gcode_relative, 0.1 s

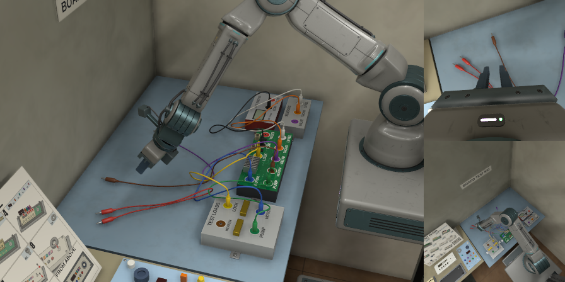R 672 119 106, 53 -11 -84, -22 -97 -1, 22. Base. Camera 215 1172 1008, 21 -78 -58, -96 -26 1

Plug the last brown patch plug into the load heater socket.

G91 G1 X23.5 Y-5.8 Z-6.6 A-0.5 B-2.6 C2.3 S22.5
